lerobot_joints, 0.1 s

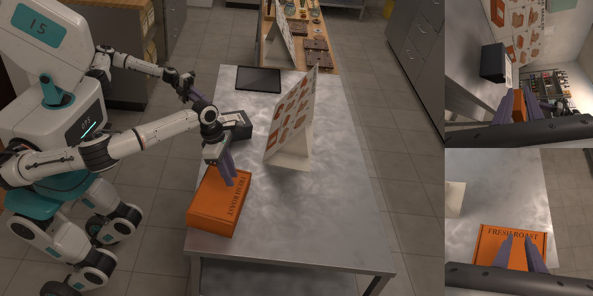R joints 114 -3 -106 47 -77 80 51, 643 2 175, 36 1 -93, -5 -100 -3, 30. L joints 105 120 -119 110 -7 36 -11, 430 441 118, 86 -50 -12, 11 -5 99, 26. Torso joints 217. Base. Camera 785 -789 1023, -16 73 -67, 96 26 5
{"right_j1.pos": 113.9, "right_j2.pos": -2.7, "right_j3.pos": -105.7, "right_j4.pos": 46.6, "right_j5.pos": -76.7, "right_j6.pos": 80.1, "right_j7.pos": 51.0, "right_grip.pos": 24, "left_j1.pos": 105.1, "left_j2.pos": 119.6, "left_j3.pos": -119.0, "left_j4.pos": 110.3, "left_j5.pos": -7.5, "left_j6.pos": 35.9, "left_j7.pos": -10.8, "left_grip.pos": 20, "t1.pos": 216.6, "forward.pos": 0.0, "left.pos": 0.0, "turn_left.pos": 0.0}

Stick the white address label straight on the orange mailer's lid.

{"right_j1.pos": 114.1, "right_j2.pos": -3.9, "right_j3.pos": -106.2, "right_j4.pos": 45.4, "right_j5.pos": -77.0, "right_j6.pos": 81.0, "right_j7.pos": 50.9, "right_grip.pos": 24, "left_j1.pos": 108.6, "left_j2.pos": 119.2, "left_j3.pos": -126.0, "left_j4.pos": 108.2, "left_j5.pos": -5.7, "left_j6.pos": 36.3, "left_j7.pos": -16.4, "left_grip.pos": 20, "t1.pos": 216.5, "forward.pos": 0.0, "left.pos": 0.0, "turn_left.pos": 0.0}
